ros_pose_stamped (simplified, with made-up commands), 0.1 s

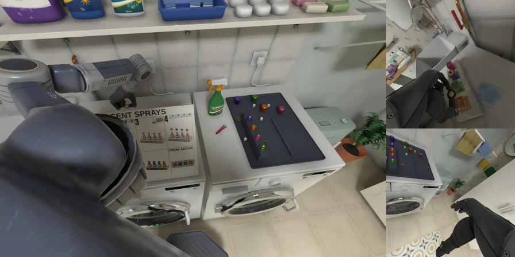R 344 -341 255, 0 0 -100, 100 0 0, 96, tips 15 -12 123, 21 106 124, 4 106 125, -13 107 122, -28 104 102. L 320 615 142, 0 -1 -100, 62 -78 1, 11, tips 17 -28 107, 18 -64 108, 6 -45 63, -11 -43 56, -22 -42 51. Base. Head 39 52. Camera 91 48 675, 48 39 -79, 63 -78 0
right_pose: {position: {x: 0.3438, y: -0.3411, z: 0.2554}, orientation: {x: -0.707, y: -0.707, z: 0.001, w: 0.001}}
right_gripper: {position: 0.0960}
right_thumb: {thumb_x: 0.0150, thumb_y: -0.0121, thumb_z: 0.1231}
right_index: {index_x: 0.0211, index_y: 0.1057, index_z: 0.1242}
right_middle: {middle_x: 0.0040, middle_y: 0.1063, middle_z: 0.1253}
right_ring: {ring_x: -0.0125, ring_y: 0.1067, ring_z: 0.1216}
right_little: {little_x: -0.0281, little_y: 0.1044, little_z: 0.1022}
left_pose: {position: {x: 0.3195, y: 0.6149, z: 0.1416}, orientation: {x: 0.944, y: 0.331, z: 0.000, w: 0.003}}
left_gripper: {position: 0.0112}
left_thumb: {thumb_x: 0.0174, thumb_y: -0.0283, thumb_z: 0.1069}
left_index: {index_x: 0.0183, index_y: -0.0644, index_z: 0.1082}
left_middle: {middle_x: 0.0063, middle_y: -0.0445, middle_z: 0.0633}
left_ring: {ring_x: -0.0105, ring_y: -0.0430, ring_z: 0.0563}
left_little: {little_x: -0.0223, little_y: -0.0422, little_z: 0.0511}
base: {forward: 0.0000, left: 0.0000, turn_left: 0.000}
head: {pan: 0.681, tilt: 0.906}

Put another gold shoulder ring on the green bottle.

right_pose: {position: {x: 0.3438, y: -0.3411, z: 0.2553}, orientation: {x: -0.707, y: -0.707, z: 0.001, w: 0.001}}
right_thumb: {thumb_x: 0.0149, thumb_y: -0.0120, thumb_z: 0.1231}
left_pose: {position: {x: 0.2891, y: 0.6431, z: 0.1208}, orientation: {x: 0.913, y: 0.408, z: -0.002, w: -0.001}}
left_gripper: {position: 0.0000}
left_thumb: {thumb_x: 0.0182, thumb_y: -0.0362, thumb_z: 0.1037}
left_index: {index_x: 0.0195, index_y: -0.0554, index_z: 0.1040}
left_middle: {middle_x: 0.0063, middle_y: -0.0446, middle_z: 0.0632}
left_ring: {ring_x: -0.0107, ring_y: -0.0430, ring_z: 0.0561}
left_little: {little_x: -0.0219, little_y: -0.0422, little_z: 0.0510}
base: {forward: -0.0001, left: 0.0000, turn_left: 0.000}
